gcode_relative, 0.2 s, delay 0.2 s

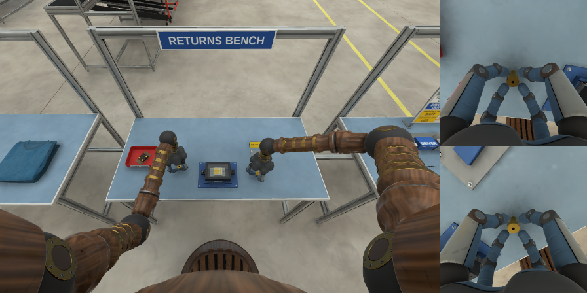R 584 -231 43, 0 0 -100, -100 -8 0, 36, tips 0 -27 179, 28 0 179, 0 29 179, -28 0 179. L 632 250 43, 0 0 -100, 82 -57 0, 35, tips 0 27 179, 27 0 180, 0 -28 179, -27 0 179. Base. Camera 110 -1 1024, 56 0 -83, -1 -100 0

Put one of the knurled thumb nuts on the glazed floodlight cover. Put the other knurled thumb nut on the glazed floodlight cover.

T1 G91 G1 X-0.1 Y0.1 Z-1.2 A0.0 B0.0 C0.0 S13.6
T1 M100 (thumb) 0.0 9.8 -3.0
T1 M100 (index) -11.8 0.0 -3.1
T1 M100 (middle) 0.0 -11.6 -3.3
T1 M100 (ring) 11.7 0.0 -4.1
T2 G91 G1 X0.0 Y0.0 Z0.0 A0.0 B0.0 C0.0 S19.8
T2 M100 (thumb) 0.0 -2.7 -1.5
T2 M100 (index) -4.6 0.1 -1.9
T2 M100 (middle) 0.0 4.5 -1.9
T2 M100 (ring) 4.4 0.0 -2.1
